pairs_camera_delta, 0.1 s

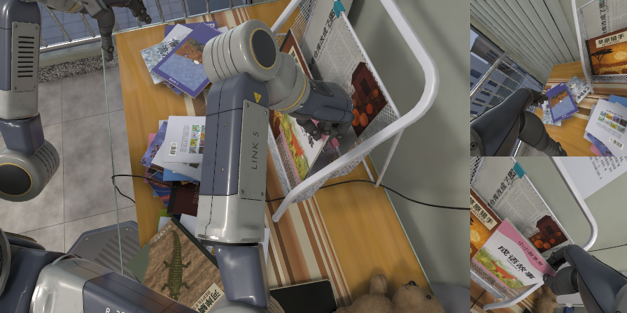R 141 -38 547, 15 59 79, 94 -33 6, 0, tips 15 45 122, 24 60 124, 6 59 124, -10 43 56, -22 41 51. L -218 -245 655, 3 42 91, -52 78 -34, 96, tips 15 12 123, 21 -106 124, 4 -106 125, -13 -107 122, -28 -104 102. Camera 851, -4 -42 -91

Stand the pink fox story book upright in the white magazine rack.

R: position x=+5 y=+12 z=+14 rotation rx=+0.7 ry=+0.0 rz=+0.0 thumb thumb_x=-1 thumb_y=+25 thumb_z=-15 index index_x=-2 index_y=-14 index_z=-6 middle middle_x=+0 middle_y=-13 middle_z=-6 ring ring_x=+0 ring_y=+0 ring_z=+0 little little_x=+0 little_y=+0 little_z=+1 | L: position x=+0 y=+0 z=+0 rotation rx=+0.0 ry=+0.1 rz=+0.0
